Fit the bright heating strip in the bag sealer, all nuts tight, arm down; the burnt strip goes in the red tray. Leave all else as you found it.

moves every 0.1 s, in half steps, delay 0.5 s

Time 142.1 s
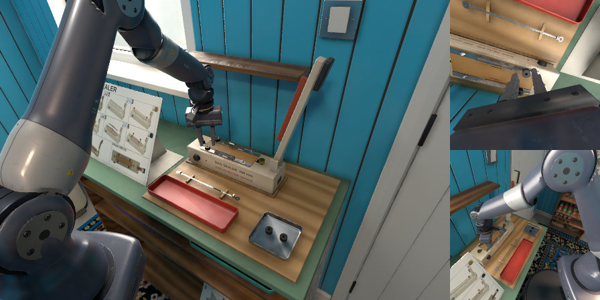C536 R480624429500600500400500503028e453511372

R500502500500482500483
R500502500500460500500
R499500499500428500500
R500500497501398499500
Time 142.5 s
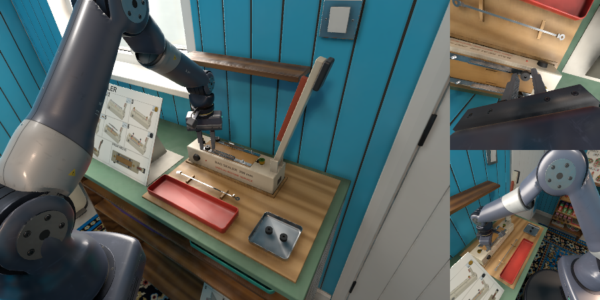C536 R480627429500600500400500504028e454512373

R500500497501386499500
R500500497500384500500
R500500497500386500500
R500500497500384500500
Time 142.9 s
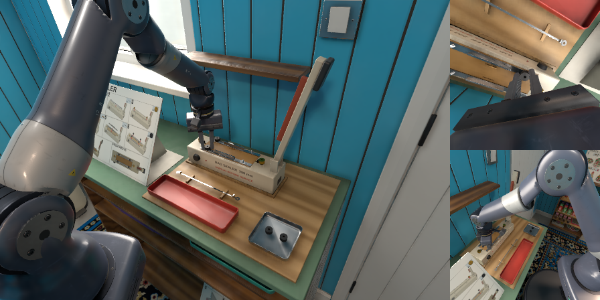C536 R480627430500600500404500472019e454512373

R500500497500384500500
R500500497500384500500
R500500497500382500500
R500500497500382500500
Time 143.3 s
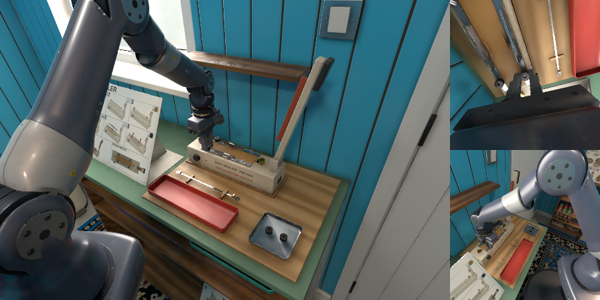C536 R480627430500600500460500409019e454512373

R500500497501384499500
R500500497501384499500
R500500497500382500500
R500500497500382500500
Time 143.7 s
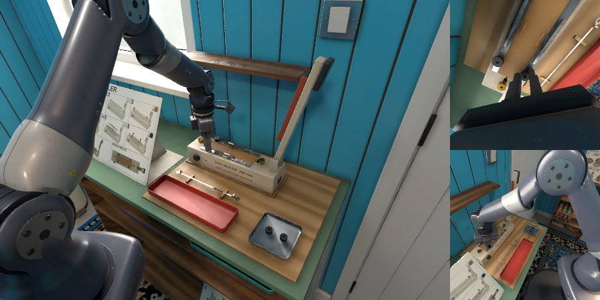C536 R480627430499600500546500411019e454512373

R500500497499384499500
R500500497499384499500
R500500497500384500500
R500500497500384500500
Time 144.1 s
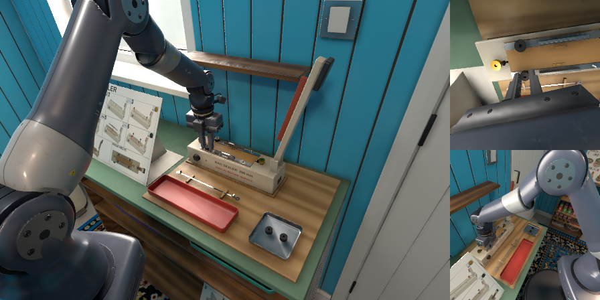C536 R480627430500600500598500480019e454512373

R500500497500386500500
R500500497500386500500
R500500497500384500500
R500500497501382499500
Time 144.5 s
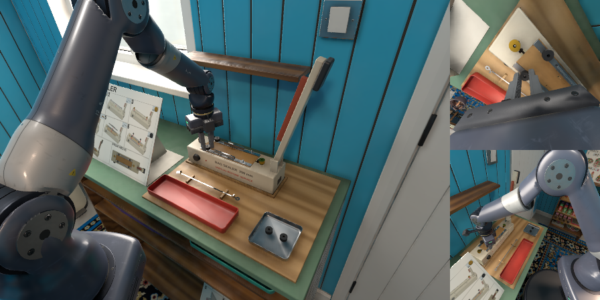C536 R480627430500600500577500564019e453512373

R500500497501384499500
R501500499500392500500
R501500499500432500500
hold
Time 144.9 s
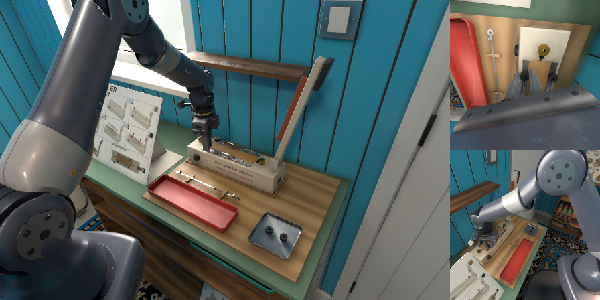C536 R480627430500600500499500600019e453512373

hold
hold
R500500497500518500510
R500500497500540500505
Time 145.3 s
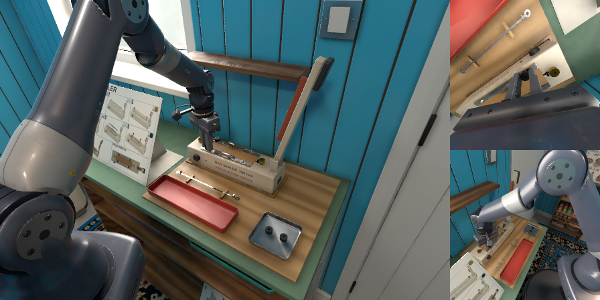C536 R480627430500600500433500574019e453512373

R500500500500574500500
R500502500500602500500
R499502499500612500500
R500502497500614500500
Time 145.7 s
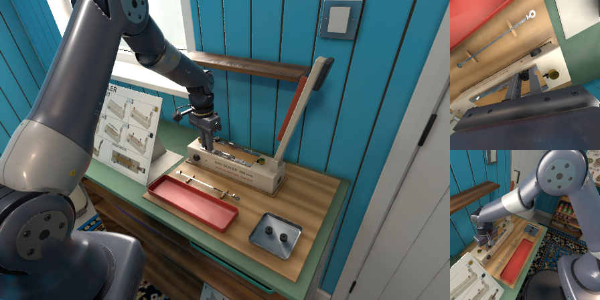C536 R480627430500600500436500577023e453512373

R500500497500618500500
R499500499500618500500
R499500499500616500500
R499502499500616500500
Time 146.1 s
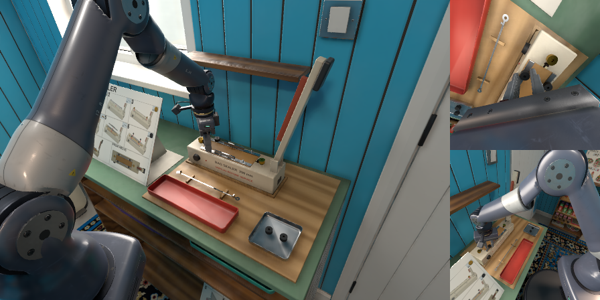C536 R480627430500600500500500600024e453512373

R500502497500616500500
R500502497500616500500
R500500500500616500500
R500500500500616500500
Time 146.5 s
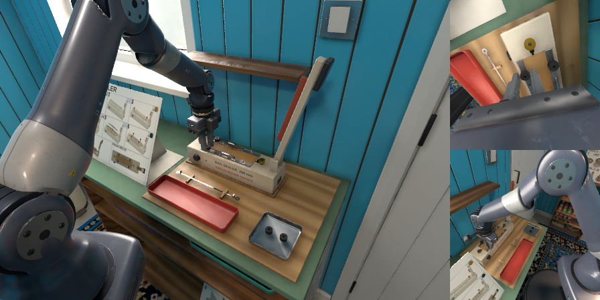C536 R480626430500600500578500562024e453512373

R499502499500616500500
R500502497500614500500
R500500497501616501500
R500500497501616501500
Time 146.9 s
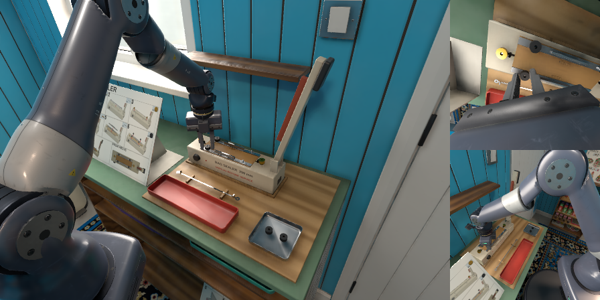C536 R480626430500600500598500478024e453512373

R499500499500616500500
R500502500500616500500
R500502500500616500500
R500502497500616500500
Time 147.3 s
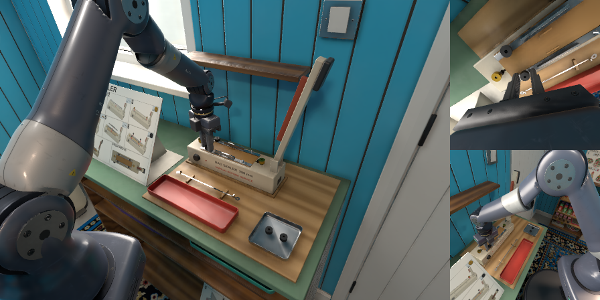C536 R480627430500600500545500411024e454512373

R500500497500618500500
R500500497500616500500
R499500499500616500500
R499502499500608500500
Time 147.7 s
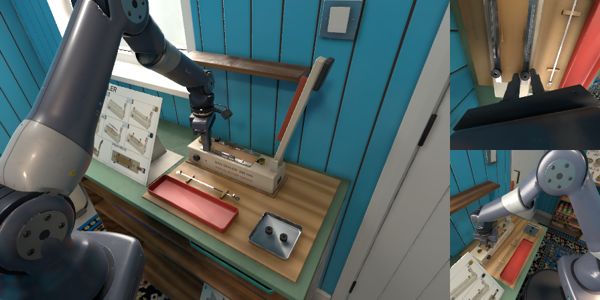C536 R480627430499600500460500408024e454512373

R500502500500568500500
hold
R500500497
hold
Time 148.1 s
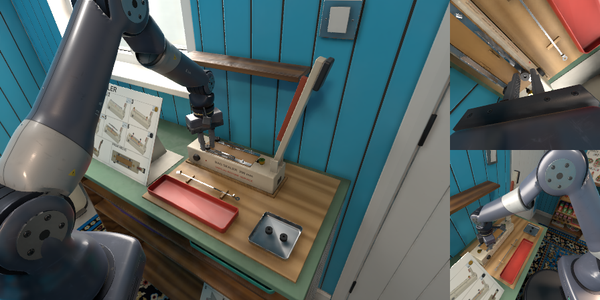C536 R480626430500600500403500474024e453512373

R500500497501496499492
R499502499500482500500
R500502500500462500500
R501502499500428500500
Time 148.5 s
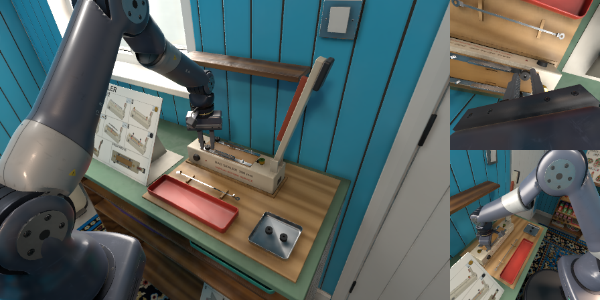C536 R480627430500600500400500504024e454512373

R501500499500398500500
R500502500500386500500
R499502499500382500500
R499502499501384499500
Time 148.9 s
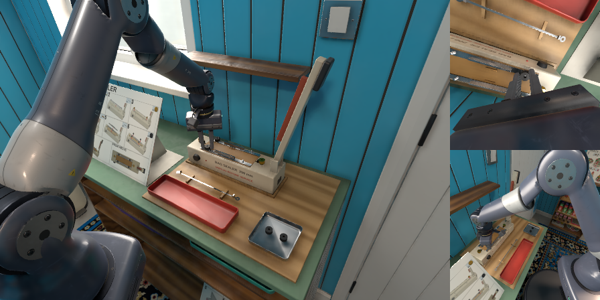C536 R480626430500600500401500490019e453512373

R499500499501384499500
R499500499500384500500
R500500497500384500500
R500500497500384500500
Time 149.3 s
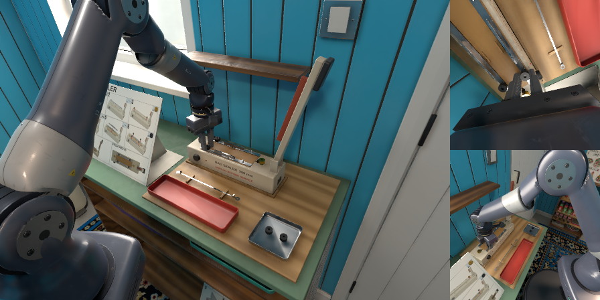C536 R480626430500600500441500419019e453512373

R500500497500382500500
R500500497500382500500
R500500497500384500500
R500500497500384500500
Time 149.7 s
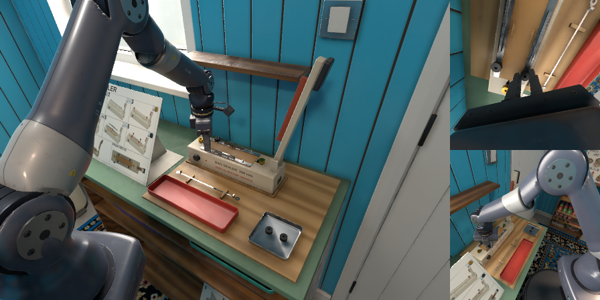C536 R480626430500600500524500403019e453511373

R500500497499384499500
R500500497499382499500
R500500497500382500500
R500500497500384500500
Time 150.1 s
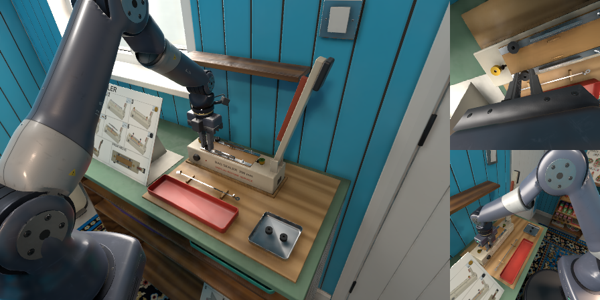C536 R480626430499600500591501458019e454511373

R500502497500384500500
R500500497500382500500
R500500497500386500500
R500500497501384499500
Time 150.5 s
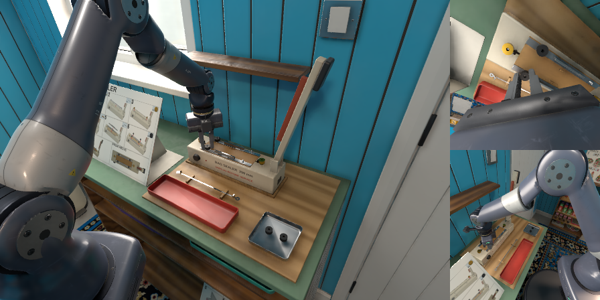C536 R480626430500600500589500545019e453512373

R501500499501384499500
R501500499500384500500
R501500499500392500500
R501502499500432500500
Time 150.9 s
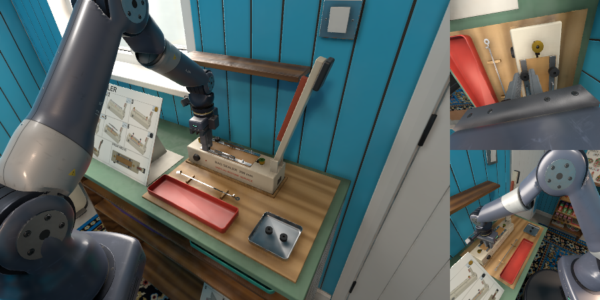C536 R480626430500600499522501598019e453512373

R501502499501476499500
hold
hold
R501502499500520500510
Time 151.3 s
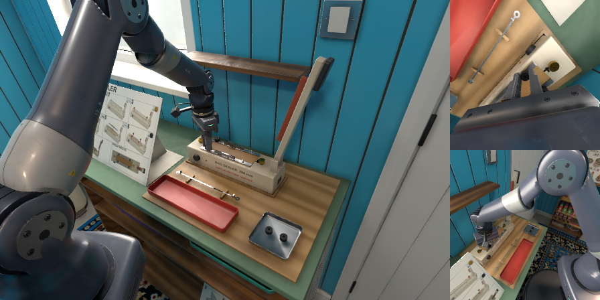C536 R480626430500600500440500580019e453512373

R501502499500542500505
R499500499500574500500
R499500499500602500500
R499502499500612500500
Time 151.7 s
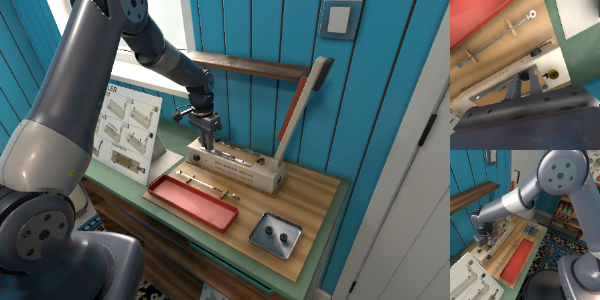C536 R480626430500600500432500573019e453511373

R500502497500616500500
R500500497500616500500
R499500499500616500500
R499500499500616500500
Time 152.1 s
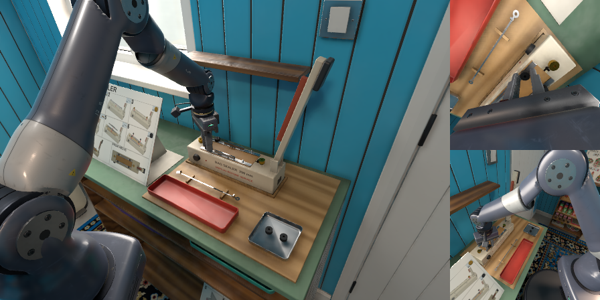C536 R480626430500600500479500598024e453511373

R499502499500614500500
R501502499500618500500
R501502499500618500500
R499500499500616500500
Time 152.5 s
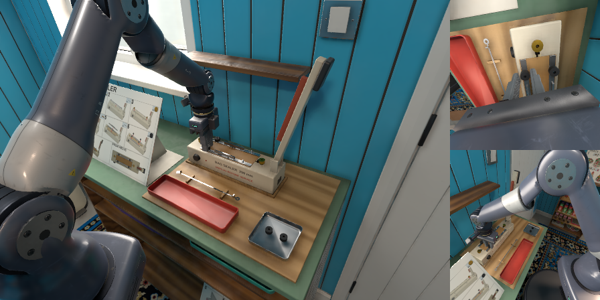C536 R480626430500600500563500578024e453511373

R499500499501616501500
R499500499501614501500
R500502497500616500500
R500502497500616500500
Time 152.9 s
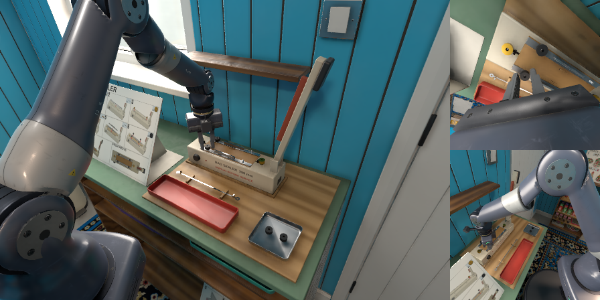C536 R480626430500600499600500501024e453512373

R500500497500618500500
R501500499500616500500
R500502500500616500500
R499502499500616500500
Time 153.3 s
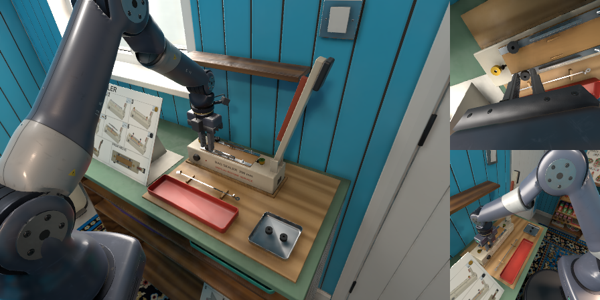C536 R480626430499600500564500423024e453512373

R499500499500616500500
R500500497500616500500
R500502497500616500500
R499502499500618500500
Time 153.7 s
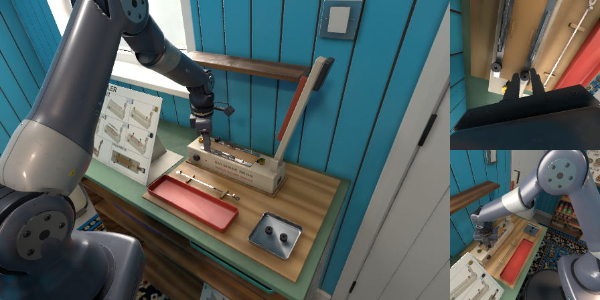C536 R480626430500600500480500402024e454512373

R500500500500608500500
R500500500501568499500
R500502497501524499500
hold
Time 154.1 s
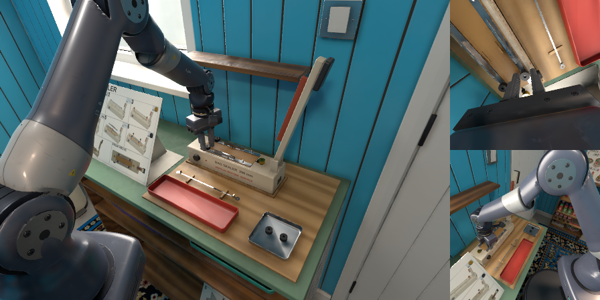C536 R480626430500600500411500453024e453511373

hold
R500500500500482500492
R500500500500458500500
R500500497500426500500
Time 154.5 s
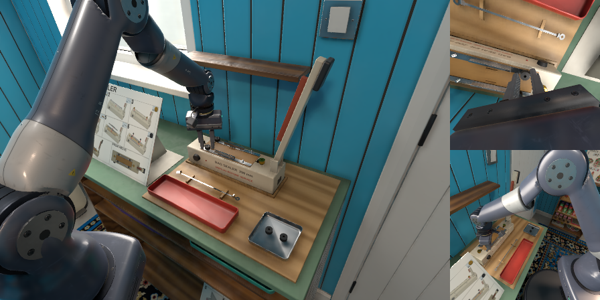C536 R480626430500600500400500504024e453511373

R500500497500398500500
R500500497500386500496
R500500497500384500500
R500500497500384500500
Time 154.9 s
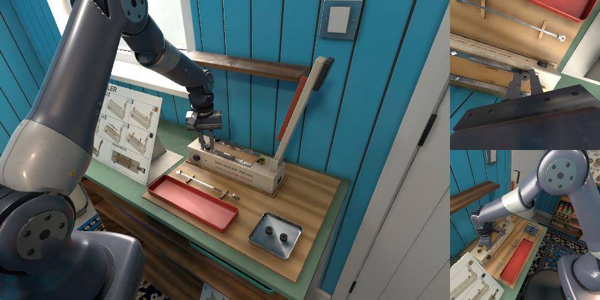C536 R480626430500600500401500489019e453511373

R500500497500382500500
R500500497500384500500
R500500497500384500500
R501500499501386499500
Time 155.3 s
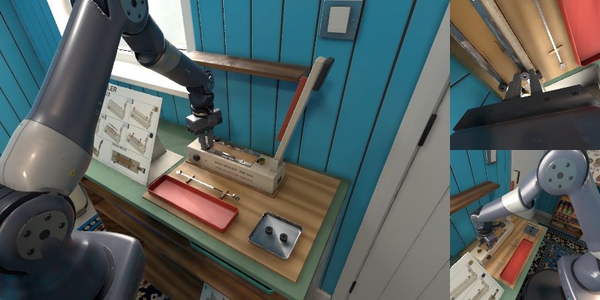C536 R480626430500600500440500420019e453511373

R501500499501384499500
R501500499500382500500
R501500499500382500500
R500500497501384499500
